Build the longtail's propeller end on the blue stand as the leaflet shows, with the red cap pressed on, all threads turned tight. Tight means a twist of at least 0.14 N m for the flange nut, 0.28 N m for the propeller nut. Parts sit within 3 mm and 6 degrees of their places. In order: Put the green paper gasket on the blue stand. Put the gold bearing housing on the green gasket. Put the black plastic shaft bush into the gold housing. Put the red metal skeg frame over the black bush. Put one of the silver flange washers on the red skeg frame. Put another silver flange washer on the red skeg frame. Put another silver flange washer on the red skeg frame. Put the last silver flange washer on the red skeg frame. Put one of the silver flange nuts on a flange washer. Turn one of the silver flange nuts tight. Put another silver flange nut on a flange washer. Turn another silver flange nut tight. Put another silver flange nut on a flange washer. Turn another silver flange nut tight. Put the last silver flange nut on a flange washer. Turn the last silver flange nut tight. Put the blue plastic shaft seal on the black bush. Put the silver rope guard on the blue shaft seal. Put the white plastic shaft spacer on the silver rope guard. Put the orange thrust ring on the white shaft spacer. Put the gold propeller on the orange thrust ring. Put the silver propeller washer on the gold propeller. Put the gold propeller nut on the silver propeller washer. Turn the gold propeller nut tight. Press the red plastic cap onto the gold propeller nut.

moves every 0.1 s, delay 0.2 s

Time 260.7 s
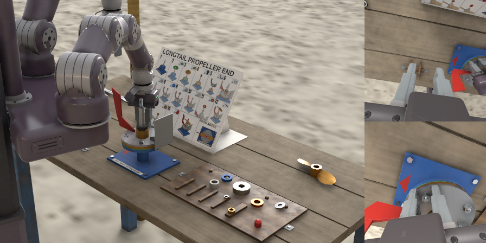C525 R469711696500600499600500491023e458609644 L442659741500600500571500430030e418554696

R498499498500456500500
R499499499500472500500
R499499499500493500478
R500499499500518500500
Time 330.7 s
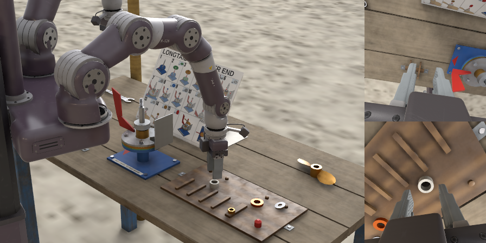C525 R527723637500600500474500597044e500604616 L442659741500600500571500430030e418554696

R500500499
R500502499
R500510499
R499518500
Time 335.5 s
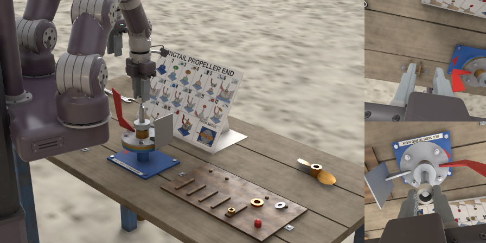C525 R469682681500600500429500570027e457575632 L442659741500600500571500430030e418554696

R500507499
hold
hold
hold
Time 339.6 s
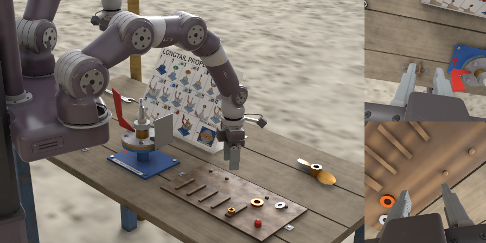C525 R545717628499600500485500599052e506603608 L442659741500600500571500430030e418554696

R531516458500511499500
R524513465500508499500
R514507479
R504502492499502499500
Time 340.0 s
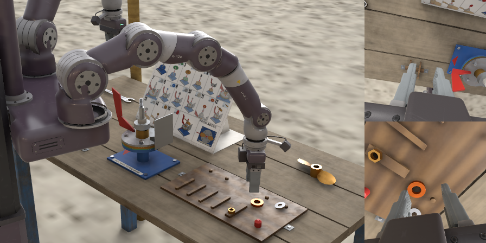C525 R556723613499600501498499600052e514612597 L442659741500600500571500430030e418554696

hold
hold
hold
hold
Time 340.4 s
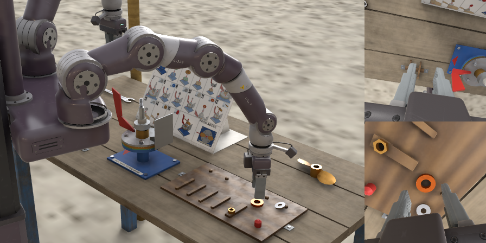C525 R557724611500600500500500600052e514613596 L442659741500600500571500430030e418554696

R500511500
R499522500
R499524499
R500518499
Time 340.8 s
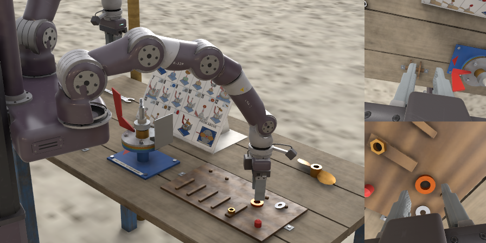C525 R557729611500600499500501600052e515618596 L442659741500600500571500430030e418554696

R499510499501499499500
hold
hold
hold
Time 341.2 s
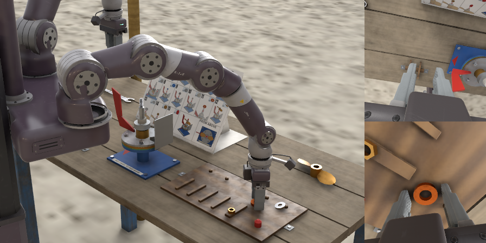C525 R557734611500600500499500600052e514623596 L442659741500600500571500430030e418554696

R500499500500500500460
R500500500500500500460
R499500499500500500460
R499499499500500500490
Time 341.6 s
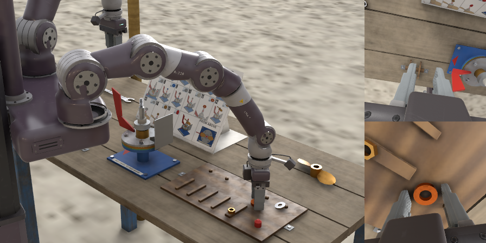C525 R557734612500600500499500600037e514623596 L442659741500600500571500430030e418554696

R499499499500500500490
R499499499500500500490
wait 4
R498489499
R495478498
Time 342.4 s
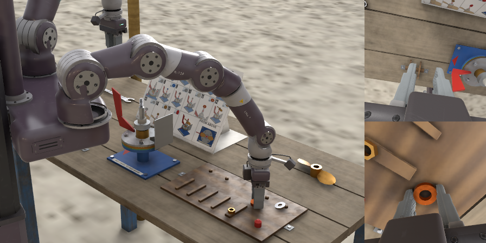C525 R557733611500600500499500600036e514623596 L442659741500600500571500430030e418554696

R482473493
R468475487
R462483485
R465492486
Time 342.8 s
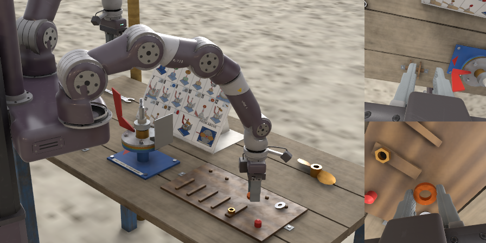C525 R548723608501600501499500600036e513608595 L442659741500600500571500430030e418554696

R478498491
hold
hold
hold
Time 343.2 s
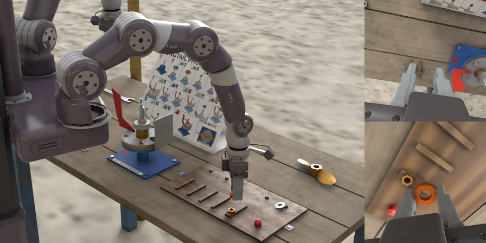C525 R541722605500600500499500600036e511602594 L442659741500600500571500430030e418554696

B500500501
B503496507
B508490520
B515484535
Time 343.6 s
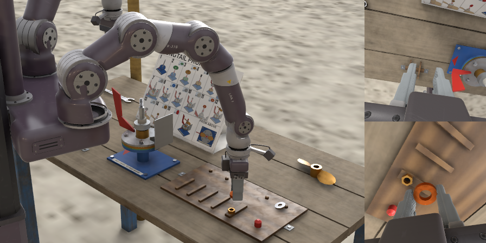C525 R541722607501600500498500600036e512602595 L441659741501600500572500431030e418554696

B521478549
B526473560
B529469568
B531467573
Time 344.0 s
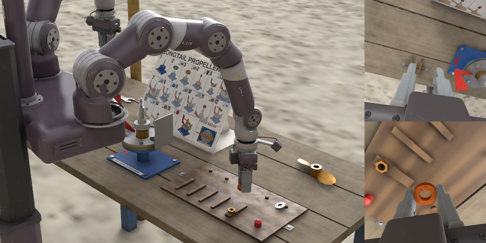C525 R551722621500600500485500599036e523602606 L434659741500600500580500440030e417554693

B532466574
B532467573
B530469569
B526473561
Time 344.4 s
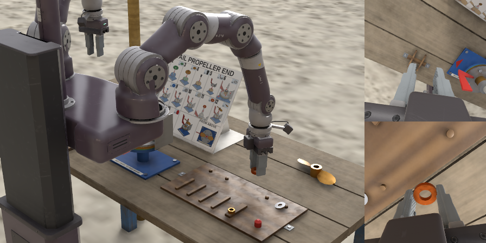C525 R563723647500600500464500593036e538602626 L422659739500600500591500459030e416554689

B521478551
B516483538
B510489524
hold
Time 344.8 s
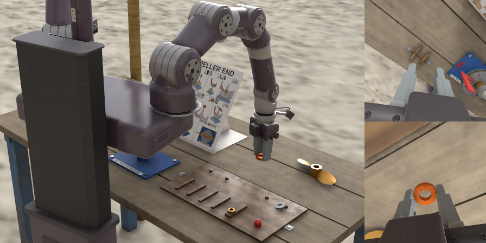C525 R567723667500600500450500587036e546602643 L415659737500600500597500474030e415554686

hold
R496496499 B500500500
R483488501
R469480503
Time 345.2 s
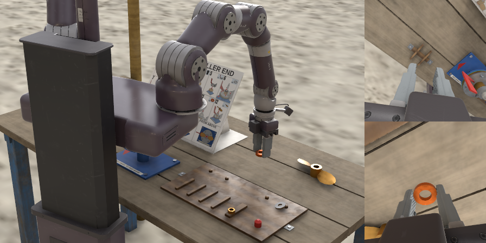C525 R566722669500600500448500586036e547602645 L413659736500600500597500476030e415554685

R456472504
R447466503
R443464503
R443464503
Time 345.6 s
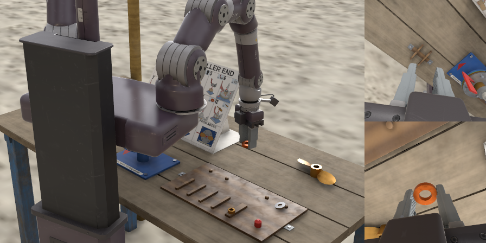C525 R550711671501600501448500586036e535589647 L413659737500600500597500476030e415554685

R443465503
R443465504
R442466504500501502500
R442466503
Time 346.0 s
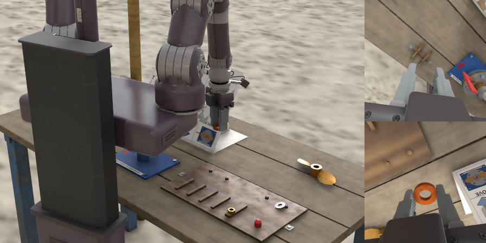C525 R523695674501600501448500586036e517575646 L413659736500600500597500476030e415554685

R442467503
R441468503499500501500
R440470503
R440471504
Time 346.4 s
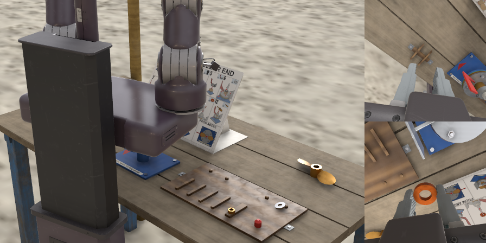C525 R502683675501600501449500586036e501564641 L413659736500600500597500476030e415554686

R438475504
R438480503
R444491502
R454501502500501502500
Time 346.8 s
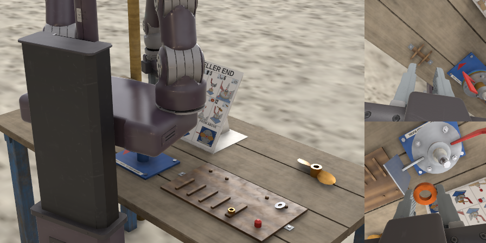C525 R476673678502600501449500586036e487560636 L413659736500600500597500476030e415554686

R473504501
hold
R499500499
R501499499500500500500
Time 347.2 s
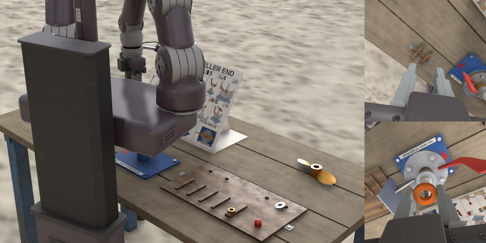C525 R463673679500600500450500586036e480562637 L413659737500600500597500476030e415554685

hold
hold
R505500501
R511500504
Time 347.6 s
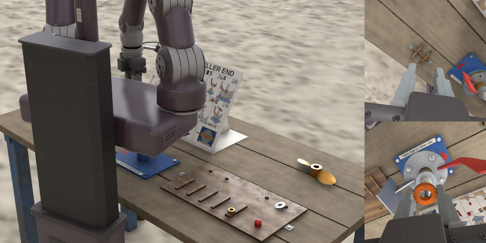C525 R464673679501600500450500586036e480562637 L413659736500600500597500476030e415554685

R514500506
R514502506500500499500
R509508503
R503514500
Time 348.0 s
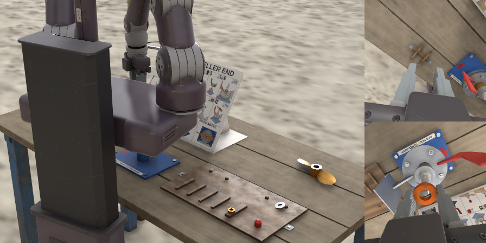C525 R469675682501600500450501586036e483563639 L413659736500600500597500476030e415554685

R500520498500500500500
R500523498
R501519499
R501513499
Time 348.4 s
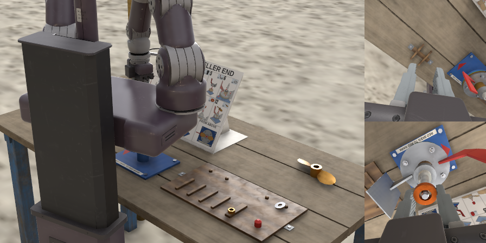C525 R469682682501600499450501586036e482568643 L413659736500600500597500476030e415554685

R500506498
R500503498
hold
hold
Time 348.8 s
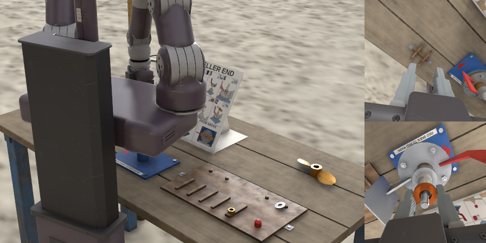C525 R469685682501600500450501586036e481570644 L413659736500600500597500476030e415554686

R500501498
R500499498
hold
R501499497
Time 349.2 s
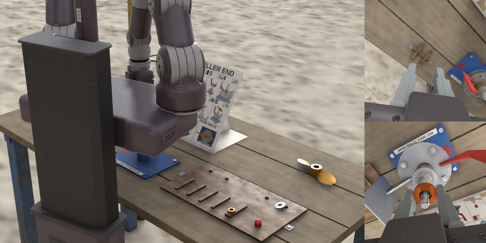C525 R469685682501600500450501586036e481570644 L413659737500600500597500476030e415554686

hold
R501500497
hold
hold
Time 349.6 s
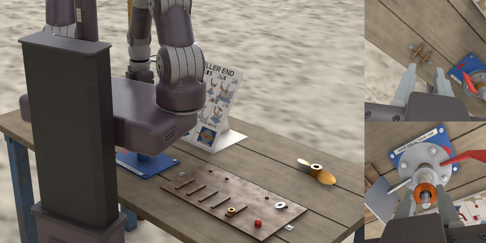C525 R469685681501600500450501586036e482570644 L413659737500600500597500476030e415554685

R500501498
R500502499
R500502499
hold
hold
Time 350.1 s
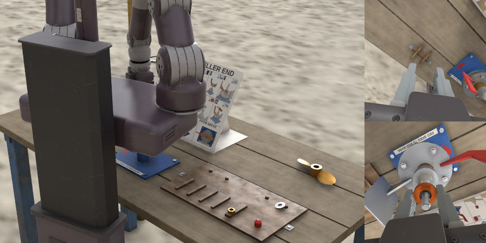C525 R469686681501600500450501586036e481571644 L413659736500600500597500476030e415554685

hold
R499511499
R499523499
R499522499
R499513499
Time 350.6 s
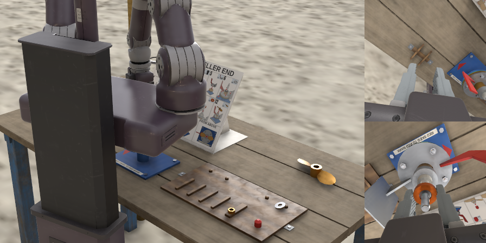C525 R469690681501600499450501586036e480574646 L413659736500600500597500476030e415554685

R500505499
hold
hold
hold
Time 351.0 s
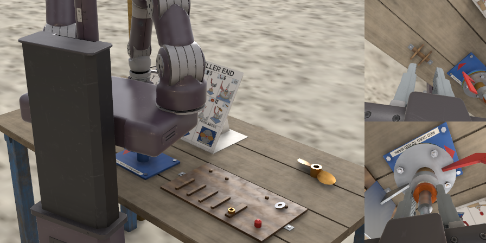C525 R469695682501600500450501586036e480577648 L413659736500600500597500476030e415554685

R500500499500500500513
R500499499
hold
R500498498
